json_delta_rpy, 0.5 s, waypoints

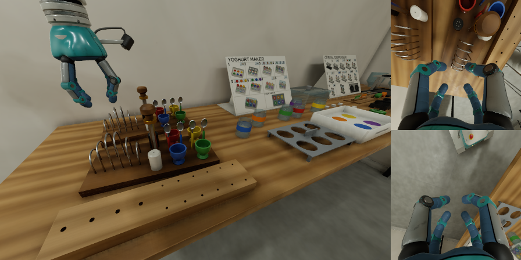R 387 -309 191, 1 -1 -100, 94 35 1, 34, tips 0 -23 123, 24 0 123, 0 24 123, -23 0 123. L 343 357 196, 1 0 -100, 26 -97 1, 50, tips 0 32 123, 32 0 123, 0 -31 123, -31 0 123. Base. Head 24 30. Camera 159 37 284, 79 35 -50, 41 -91 0

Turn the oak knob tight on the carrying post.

{"right": {"position": {"x": 0.1, "y": 0.0, "z": 0.0}, "thumb": {"thumb_x": 0.0, "thumb_y": 0.7, "thumb_z": -0.7}, "index": {"index_x": -0.4, "index_y": 0.0, "index_z": -0.4}, "middle": {"middle_x": 0.0, "middle_y": -0.6, "middle_z": 0.3}, "ring": {"ring_x": -0.3, "ring_y": 0.0, "ring_z": 0.1}}, "left": {"position": {"x": -3.5, "y": 6.0, "z": -8.6}, "rotation": {"roll": -0.1, "pitch": 0.1, "yaw": 11.7}, "thumb": {"thumb_x": 0.0, "thumb_y": 0.1, "thumb_z": 0.0}, "index": {"index_x": -0.2, "index_y": 0.0, "index_z": 0.0}, "middle": {"middle_x": 0.0, "middle_y": 0.2, "middle_z": 0.0}, "ring": {"ring_x": 0.2, "ring_y": 0.0, "ring_z": 0.0}}, "head": {"pan": -0.1, "tilt": 0.0}}
